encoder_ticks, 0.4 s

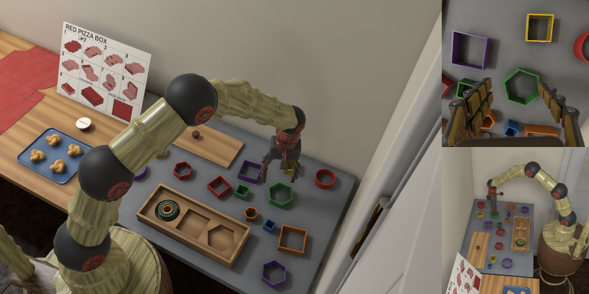R joints 35 28 28 78 0 46 -48, 556 -361 94, -1 1 -100, 24 -97 -1, 82. Torso joints 266. Base. Camera -272 -452 1253, 59 21 -78, 34 -94 0
2442,2365,2368,2941,2051,2573,1496,82,266,0,0,2048

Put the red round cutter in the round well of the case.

2474,2526,2288,2752,2047,2675,1515,82,266,0,0,2048
